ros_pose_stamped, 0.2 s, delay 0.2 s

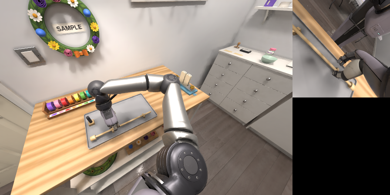R 391 -162 69, 23 -10 -97, -89 37 -25, 25, tips 13 21 105, 20 58 106, 6 58 105, -9 34 55. Base. Head -50 45. Camera 102 -64 517, 45 -54 -71, -77 -64 0
pose: {position: {x: 0.3909, y: -0.1620, z: 0.0686}, orientation: {x: -0.550, y: 0.825, z: -0.106, w: 0.071}}
gripper: {position: 0.0246}
thumb: {thumb_x: 0.0125, thumb_y: 0.0206, thumb_z: 0.1047}
index: {index_x: 0.0197, index_y: 0.0577, index_z: 0.1057}
middle: {middle_x: 0.0056, middle_y: 0.0580, middle_z: 0.1048}
ring: {ring_x: -0.0088, ring_y: 0.0337, ring_z: 0.0552}
base: {forward: 0.0000, left: 0.0000, turn_left: 0.000}
head: {pan: -0.881, tilt: 0.792}

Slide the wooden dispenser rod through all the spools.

pose: {position: {x: 0.3894, y: -0.1600, z: 0.0559}, orientation: {x: -0.558, y: 0.821, z: -0.101, w: 0.070}}
gripper: {position: 0.0243}
thumb: {thumb_x: 0.0128, thumb_y: 0.0214, thumb_z: 0.1042}
index: {index_x: 0.0194, index_y: 0.0575, index_z: 0.1057}
middle: {middle_x: 0.0055, middle_y: 0.0580, middle_z: 0.1048}
ring: {ring_x: -0.0088, ring_y: 0.0337, ring_z: 0.0553}
